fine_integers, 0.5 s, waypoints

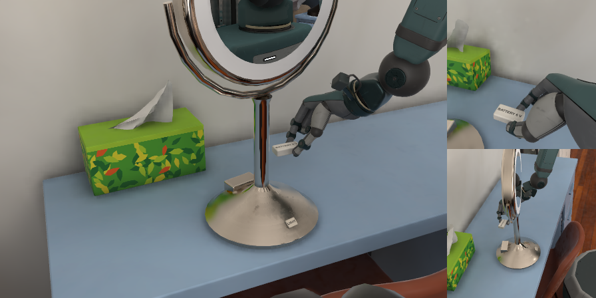R 528 304 64, 9 55 -83, 99 -11 3, 11, tips 16 28 125, 15 64 125, 6 45 63. Camera -165 704 446, 84 -31 -44, -36 -93 -3
52819,30441,6372,-19973,-18146,-6425,1101,1632,2840,12453,1501,6421,12538,633,4462,6295

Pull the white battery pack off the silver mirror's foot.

53828,27845,1748,-20421,-17756,-6552,0,1683,4078,12133,1703,5324,12236,629,4469,6294
